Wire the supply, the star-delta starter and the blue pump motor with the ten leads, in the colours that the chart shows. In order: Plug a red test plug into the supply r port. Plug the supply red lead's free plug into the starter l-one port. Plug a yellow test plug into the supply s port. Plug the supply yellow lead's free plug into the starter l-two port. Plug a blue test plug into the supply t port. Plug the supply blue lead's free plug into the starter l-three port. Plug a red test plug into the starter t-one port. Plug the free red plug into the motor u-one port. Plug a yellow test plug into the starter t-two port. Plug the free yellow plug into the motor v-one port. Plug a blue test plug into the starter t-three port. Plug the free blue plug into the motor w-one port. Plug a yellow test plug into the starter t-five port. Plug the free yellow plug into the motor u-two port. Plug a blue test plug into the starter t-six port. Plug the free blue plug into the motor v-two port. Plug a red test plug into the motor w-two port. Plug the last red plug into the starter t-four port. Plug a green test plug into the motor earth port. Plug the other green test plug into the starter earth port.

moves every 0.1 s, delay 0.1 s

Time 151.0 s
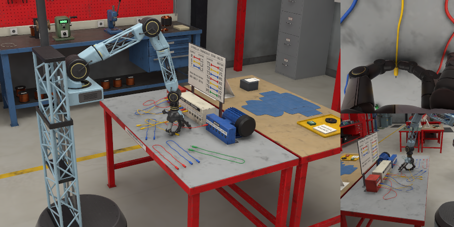C522 R510798909501600502566497575002t500484657i530623658m500509659r470623658e471620907

R500495500t500507497i500492506m500490495r500492506
R500489500t500506498i500492506m500492496r500492506
R500481500t500506498i500492506m500491496r500492505
R500476500t500507497i500492505m500490494r500492505
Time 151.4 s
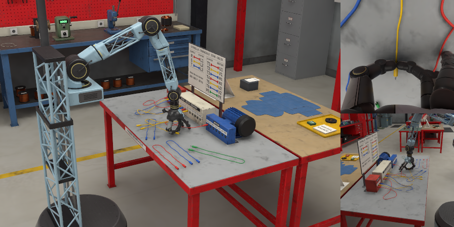C522 R510795909501600502566497575000t500486657i530614666m500507659r470613666e470618906

R500478500i500492505m500489494r500492505
R500485500t500508496i500492505m500488493r500493504
R500493500i500492505r500493504
Ri500493504r500493504
